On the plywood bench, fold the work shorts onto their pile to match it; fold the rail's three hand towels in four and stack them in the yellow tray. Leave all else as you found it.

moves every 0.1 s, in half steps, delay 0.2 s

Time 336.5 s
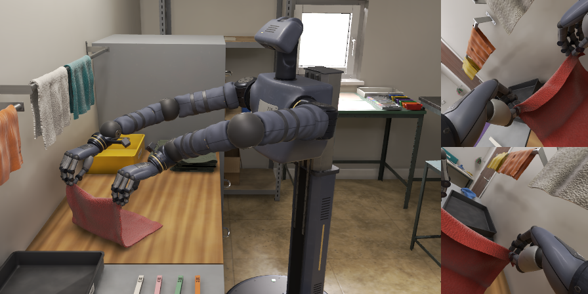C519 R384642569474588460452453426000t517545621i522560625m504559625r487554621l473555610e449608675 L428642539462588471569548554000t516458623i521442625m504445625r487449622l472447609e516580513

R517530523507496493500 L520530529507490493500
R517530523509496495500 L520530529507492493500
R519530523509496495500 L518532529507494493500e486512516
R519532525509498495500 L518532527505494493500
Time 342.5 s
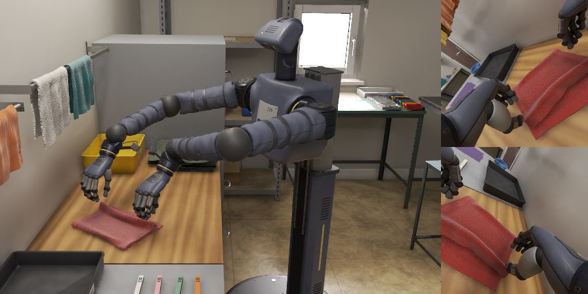C519 R398663590497600494453493412034t515522624i521571625m504572625r487572622l472574610e449606683 L443663561495600495569507572034t515478624i521429625m504429625r487428622l472426609e509592521

R500482500i500504500m500503500r500504500 L496484499t500504500i500496500m500496500l500496500
R500478498t500495500i500505500m500505500r500505500l500505500 L494478497t500505500i500495500m500495500r500495500l500495500
R502476500i500503500m500503500 L493476495l500497500
R500476500t501494500i500505500m500505500r500505500l500505499 L493476495t500505500i500495500m500495500r500495500l500496500
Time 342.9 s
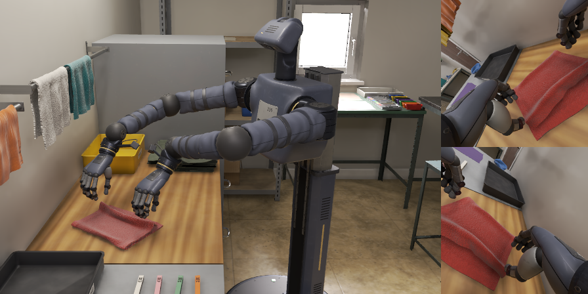C519 R398661590497600494453493412043t514518624i521576625m504576625r487576622l472579610e449605684 L442661561495600495569507572044t515482624i521424625m504424625r487423622l472421609e510590521

R500476500t501497500i500503500r500503500l500503499 L493476495500502500500i500497500m500497500l500497500
R502478502498506502500t500497500i500503500m500503500r500503500l500503500 L491478493498512502500t500503500i500497500m500497500r500497500l500497500
R503480506495514505500t500498500i500502500m501502500r500502500l500502500 L489480490497526504500t500502500i500498500r500498500l500498500
R504480515495518505500 L488482486497532506500e524480471
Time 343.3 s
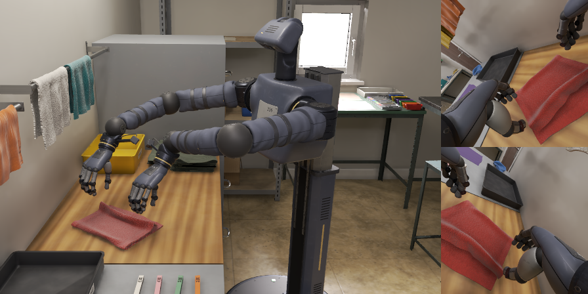C519 R398656590497600494452493412053t515513624i521581625m503581625r487581622l472584609e449603685 L440656560495600495570507571054t515488624i521419625m504419625r487418622l472416609e510588519

R507480521495520505500t500498500i500502500m500502500r500502500l500501500 L486482482499534506500t500502500i500499500m500499500r500499500l500499500
R508482527493520505500i500501500 L485480478499534506500t500501500
R510484532494520503500i500501500l500501500 L483482475497534506500t500501500i500499500m500499500r500499500l500499500
R509482538495518503500t500499500 L482482471497534506500m500499500
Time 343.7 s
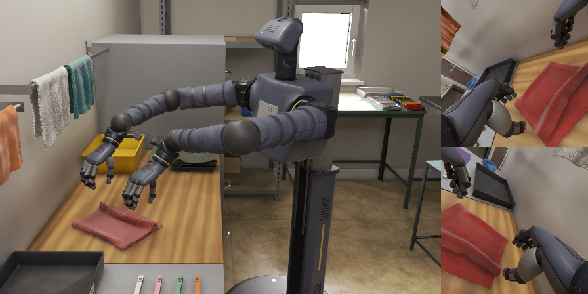C519 R399652594492599491441487420057t515511625i521583625m504583625r487583622l472586609e450601692 L437652557490599495584511553057t515489624i521417625m504417625r487417622l472414609e516585513

R512482542495518505500t500499500i500501500m500501500r500501500l500501500 L480482467497532506500t500501500i500499500m500499500r500498500l500499500
R514484546495518505500i500501500 L477482462499532506500i500499500m500499500e532486474
R513484550495520503500t500499500i500501500m500501500r500501500l500501500e519494551 L477484462499534506500t500502500i500499500m500499500l500499500
R513484554495520503500t500499500i500501500 L476484458497534506500t500501500i500499500m500499500
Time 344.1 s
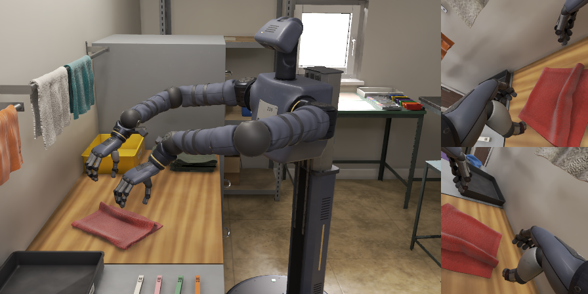C519 R401648602487598488432482429059t515510625i521584625m504584625r487584622l472587609e453601702 L433648550485599496594516531059t515490624i521416625m504416625r487415622l472413609e523583507

R515484555495518503500t500499500i500501500m500501500r500501500 L476484458497532506500t500501500i500499500m500499500
R514490546495514503500 L479490463499526504500
R509492536497510504500 L484490473499518504500
R503496519 L490494486500510502500
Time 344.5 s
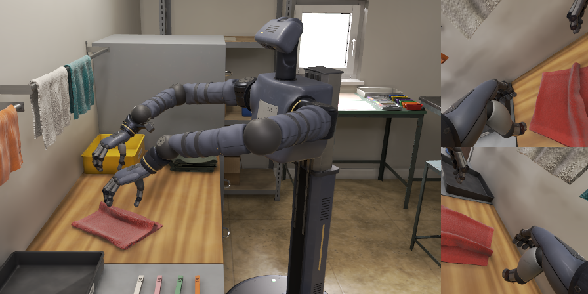C519 R404645613482597486423477440061t515509625i521585625m504585625r487585622l472588609e458600712 L427645542481598499598520507061t515491624i521415625m504415625r487415622l472412609e528581503

R501498506500502500500
hold
hold
R497500479501494496500t500499500i500501500m500501500r500501500l500501500 L505500511502494498500t500501500i500499500m500499500r500499500l500499500
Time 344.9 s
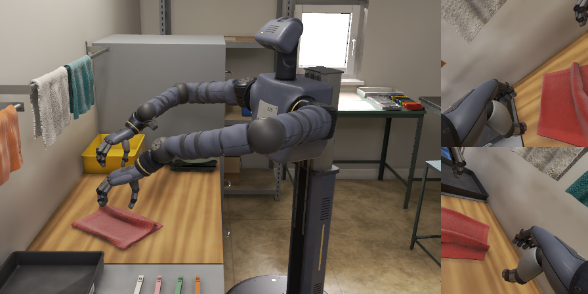C519 R404644617480597486421476443061t515509625i521585625m504585625r487586621l472588609e459600714 L425644539479598500598521501061t515491624i521415625m504415625r487415622l472412609e528580503

R490502456503488494500t500498500i500502500m500502500r500502500 L509502523503486496500t500502500i500498500m500498500r500498500l501500500
R485506433505482493500l500501500 L513506534505478495500l501499500
R483512421505478491500t500498500i500502500m500502500r500502500 L516512541507472495500t500502500i500498500m500498500r500498500l500498500
R485516421505476491500l500501500 L518518543507470493500
